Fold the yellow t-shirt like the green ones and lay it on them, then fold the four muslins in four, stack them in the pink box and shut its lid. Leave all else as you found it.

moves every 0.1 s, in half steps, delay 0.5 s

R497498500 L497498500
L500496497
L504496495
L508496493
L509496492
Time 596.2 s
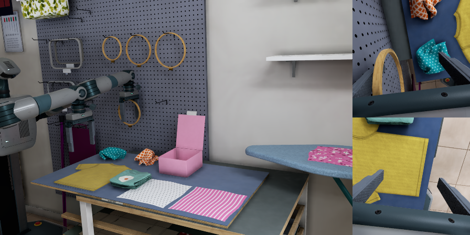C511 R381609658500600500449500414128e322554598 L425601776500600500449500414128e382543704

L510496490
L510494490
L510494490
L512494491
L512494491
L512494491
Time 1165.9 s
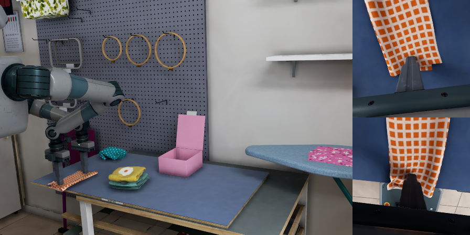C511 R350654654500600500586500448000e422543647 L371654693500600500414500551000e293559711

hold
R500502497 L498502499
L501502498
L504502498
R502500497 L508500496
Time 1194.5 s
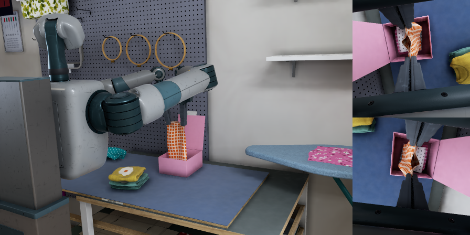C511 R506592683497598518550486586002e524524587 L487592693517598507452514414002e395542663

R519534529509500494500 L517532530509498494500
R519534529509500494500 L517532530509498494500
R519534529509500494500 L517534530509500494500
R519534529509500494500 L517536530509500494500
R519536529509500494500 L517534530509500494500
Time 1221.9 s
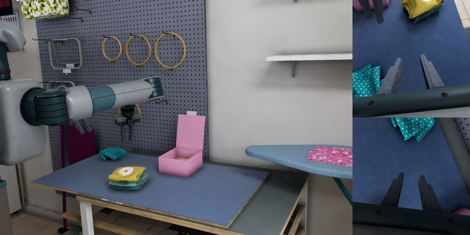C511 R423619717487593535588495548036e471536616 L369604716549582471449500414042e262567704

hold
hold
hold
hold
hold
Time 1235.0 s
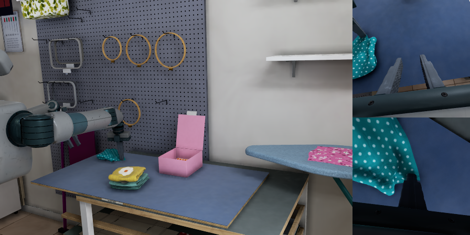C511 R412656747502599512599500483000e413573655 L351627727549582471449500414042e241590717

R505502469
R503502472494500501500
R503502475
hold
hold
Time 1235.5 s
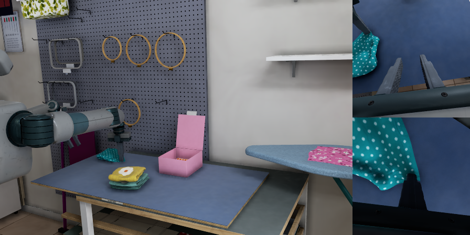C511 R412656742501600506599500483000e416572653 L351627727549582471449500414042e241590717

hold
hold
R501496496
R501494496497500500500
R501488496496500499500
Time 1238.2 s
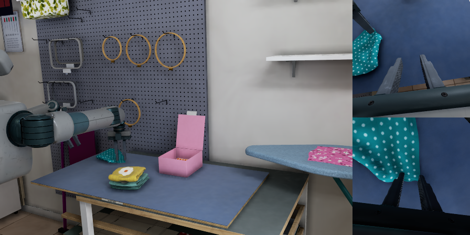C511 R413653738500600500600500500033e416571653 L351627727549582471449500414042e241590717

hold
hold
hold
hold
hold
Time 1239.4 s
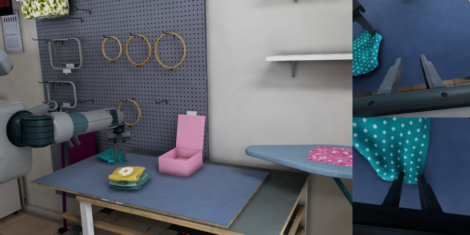C511 R412655738500600499598500519033e414573654 L351627727549582471449500414042e241590717

hold
hold
hold
R499504494
hold
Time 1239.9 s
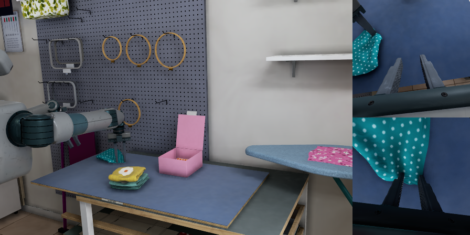C511 R412656738500600499598500519033e413574654 L351626727549582471449500414042e241590717

hold
hold
hold
R500504497502500501495
hold
hold
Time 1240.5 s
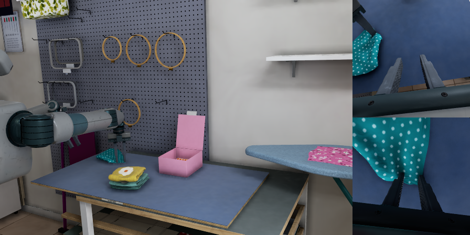C511 R412656738500600499598500519033e413574654 L351627727549582471449500414042e241590717

hold
R499504494500500500496
hold
hold
hold
R499504494500500500495
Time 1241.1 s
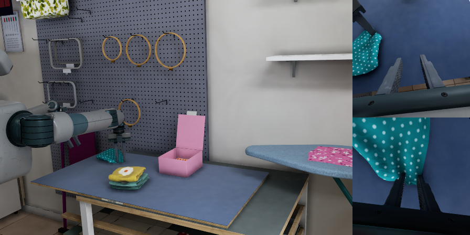C511 R412656738500600500598500519028e414574654 L351627727549582471449500414042e241590717

hold
hold
hold
R501506496500500500496
R501504496
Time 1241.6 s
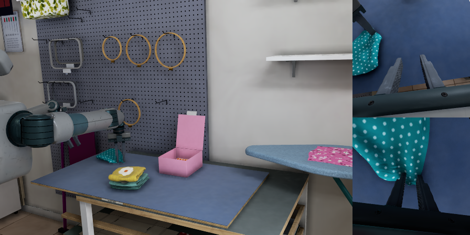C511 R412656738500600500598500519020e414574654 L351627727549582471449500414042e241590717

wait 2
R501504496500500500495
hold
R499506494
hold
R499504494500500500494
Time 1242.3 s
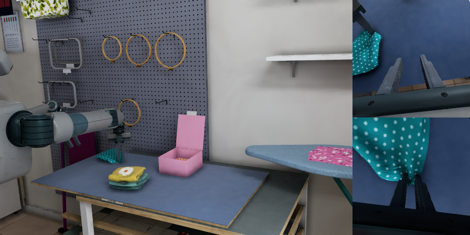C511 R412656738500600500598500519017e414574654 L351627727549582471449500414042e241590717

R499504494500500500494
hold
hold
hold
hold
hold
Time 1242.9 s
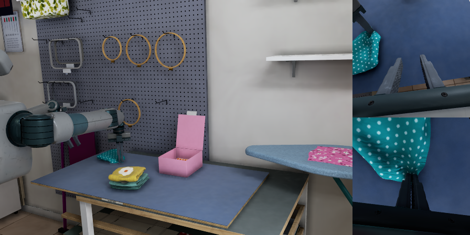C511 R412656738500600500598500519004e414574654 L351627727549582471449500414042e241590717

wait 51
R501502496
R501504496
hold
hold
R499502494
R499500494
hold
R499498494
hold
R499498494500500500495
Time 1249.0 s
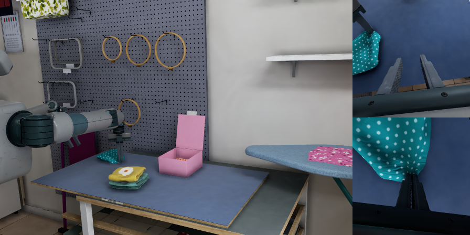C511 R412656738500600500598500519004e414574654 L351627727549582471449500414042e241590717

hold
hold
R501498496
hold
hold
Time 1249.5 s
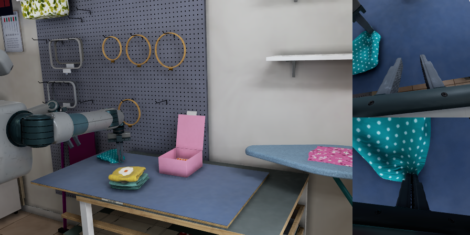C511 R412656738500600500598500519003e414574654 L351627727549582471449500414042e241590717

hold
R501494496 L501494496
R501484496e489490504 L501482496e504486501
R501464496e489472504 L500464497e504470501
R501444496e489456504 L500444497e506452502
R499432494e492446504 L500432497e506442502
R498430496e490444503 L500432497e506440502
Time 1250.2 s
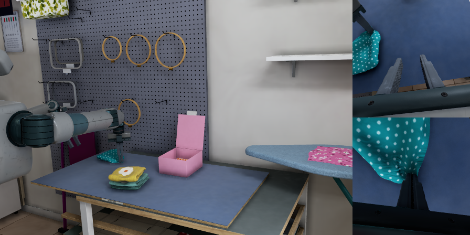C511 R412656738500600500598500519002e414574654 L351627727549582471449500414042e241590717

R498436496e489446504 L501436498e506442502
R500440497e488448506 L501442498e506446502
R501450496e486456505 L501448498e506452502
R501450496e489456504 L501450496e506454499
R499452494e486458505 L501452496e506452499
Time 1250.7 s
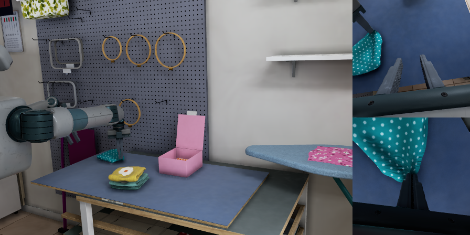C511 R412649738500600500598500519002e415567654 L351620727549582471449500414042e241583717

R499460494e484462505 L501460496e504456498
R499474494
hold
hold
hold
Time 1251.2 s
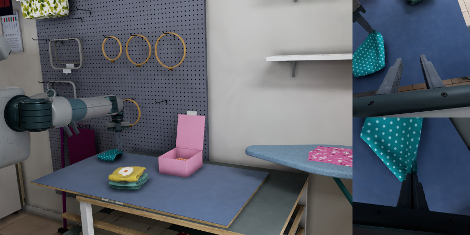C511 R412638738500600500598500519002e415557654 L351609727549582471449500414042e241573717

hold
hold
hold
R500484490500498500500 L501498496500500497500
R498472486500494500500 L499498494498500496500
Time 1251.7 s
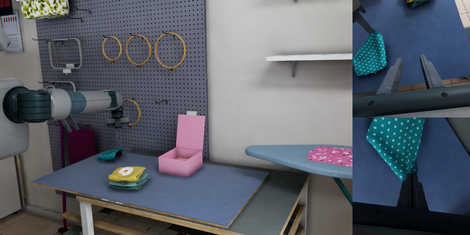C511 R412634738500600500598500519002e414551654 L351604727549582471449500414042e241567717

R497460480500492500500 L499498492496500492500
R497452478502490501500 L498498489494500491500
R497446473502490501500 L499498487494500491500
R496442472499488502500 L499500487493500490500
R495438469499488502500 L501500486493500490500
R494436468499488502500e533460482 L501500486492500487500
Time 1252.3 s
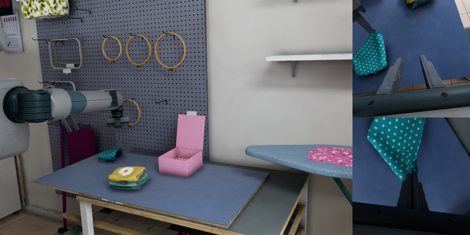C511 R412632738500600500598500520002e416550653 L351604727550581470449500414042e240567716

R492434464500486500500e533458482 L500500483492500487500
R491430461500486500500e533456479 L500500483492500487500
R491428458500484500500e533454475 L501500481492500487500
R490428456500484500500 L501502481491498486500
R489428454499482502500 L501502481492500484500
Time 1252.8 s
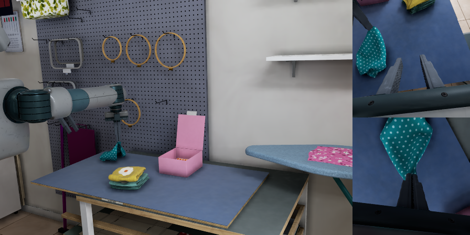C511 R411623734500600500596500527002e424544649 L351605725555577467449500414042e237570715

R488426452499480502500 L503502480490500483500
R486426448499478502500 L504502478490500483500
R486426445499478502500 L505504476489500484500
R484426444500478500500 L508502476490500483500
R483426443500478500500 L509504474490500483500
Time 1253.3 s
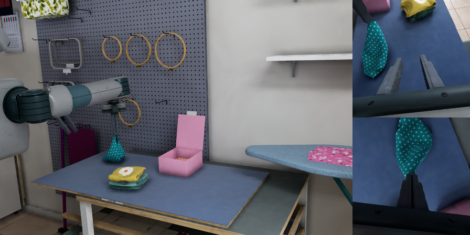C511 R409610727500600501593499536002e432535644 L351605722561570463449500414042e233574712

R482428440500478500500e524456471 L509504474490500483500
R482428440499478502500 L510504473490500483500
R483428438499478502500 L510504473490500483500
R482428440497478500500 L511504471489500484500
R482430440498478499500 L511502471491500486500
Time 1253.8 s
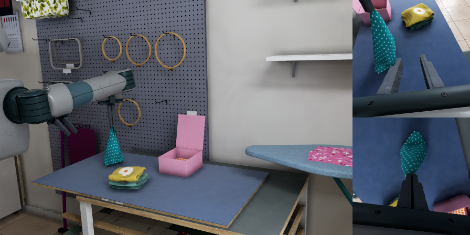C511 R407596718500600501587500548002e439527638 L352606718569560459449500414042e230579709

R481430441498478499500 L513502469491500486500
R483432443500478500500 L515502469492500484500
R482434444499478502500e512466474 L517502467490500483500
R483438445499478502500e509464474 L518502469492500484500
R482438447499478502500 L520500470491500486500e505528486
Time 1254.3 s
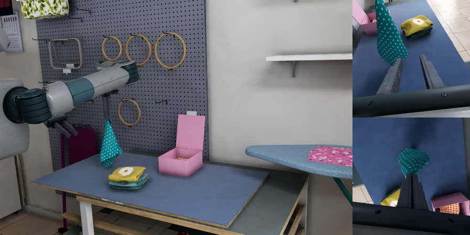C511 R403582707500600501579500561002e444518631 L354607714575549455449500414042e228585706

R482440447500478500500 L521502468492500487500
R482442450500480500500 L523500469492500487500
R484448451500480500500 L524502468492500487500
R484450454500482500500 L523500469492500487500
R486454458500484500500 L523500469493500490500
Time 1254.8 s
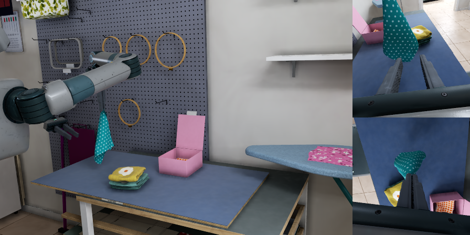C511 R400570696500600500570500572002e447511626 L356608708579538453449500414042e227591702

R485456459499484502500 L520498473493500490500
R487460463499486502500 L519498474494500491500
R489466467498488499500 L517500477496500492500
R492476477498492499500 L512500484498500493500
hold
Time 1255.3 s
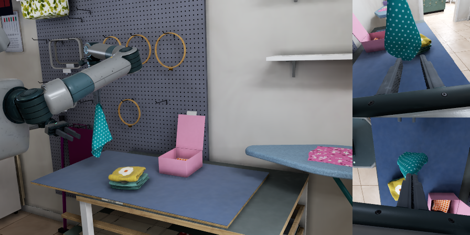C511 R396559687500600501559500581002e449505621 L361609703582529451449500414042e229596699

L502498494
hold
R501498496
hold
hold
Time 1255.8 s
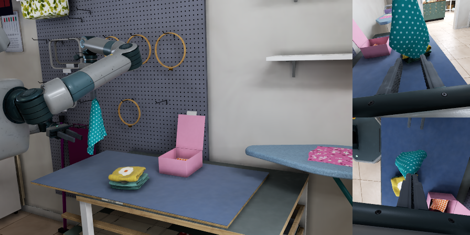C511 R394552681500600500552500585002e449501618 L364609699584522450449500414042e230601697

hold
hold
hold
hold
hold
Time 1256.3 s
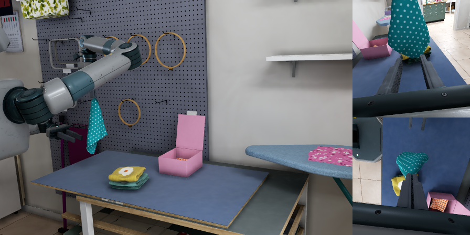C511 R394551680500600500551500586002e449501618 L364609698584521450449500414042e231601697

hold
hold
hold
hold
hold
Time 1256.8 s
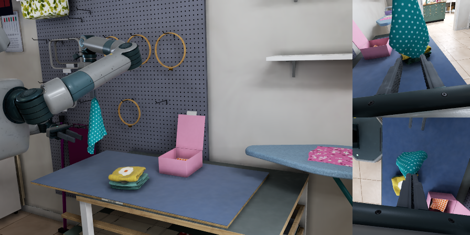C511 R394551680500600500551500586002e449501618 L364609698584521450449500414042e231601697

hold
hold
hold
hold
hold
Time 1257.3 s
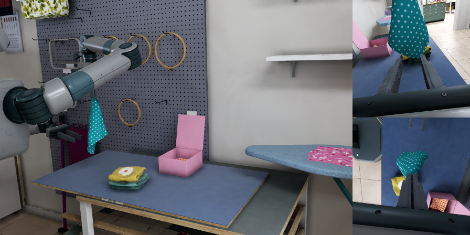C511 R394551680500600500551500586002e449501618 L364609698584521450449500414042e231601697

hold
hold
hold
hold
hold
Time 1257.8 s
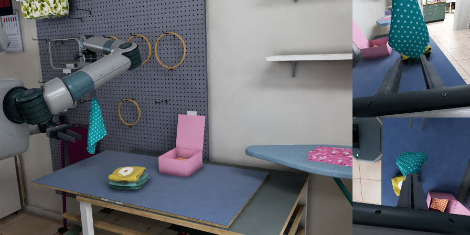C511 R394551680500600500551500586002e449501618 L364609698584521450449500414042e231601697

hold
R500498497502496501500
R500498497502492501500
R500498497500484500500
R501498496500478500500
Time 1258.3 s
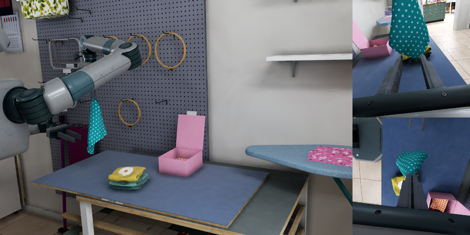C511 R394551680500600500551500586002e449501618 L364609698584521450449500414042e231601697

R500498497500468500500
R501498498500460500500
R501498498500450500500
R500500497500442500500e501510506
R501500496500434500500e498494499
R501498496500428500500e498488496
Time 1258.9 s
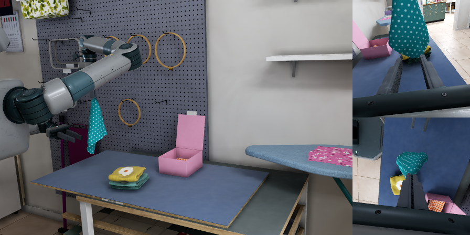C511 R394551680500600500544500590002e449502618 L364609698584521450449500414042e231601697

R501498496500422500500
R500498497502418501500
R500498497502412501500e499502502
R501498498500408500500e498496499
R501498496500406500500
